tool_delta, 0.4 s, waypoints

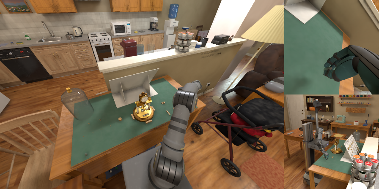R 335 586 618, 0 100 0, -19 0 98, 4, tips 12 30 104, 20 46 105, 5 48 105. Base. Camera 660, 0 68 73, 100 0 0

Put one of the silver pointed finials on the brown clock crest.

R640470415500500506496t501508498i499495498m500496498 B500500500
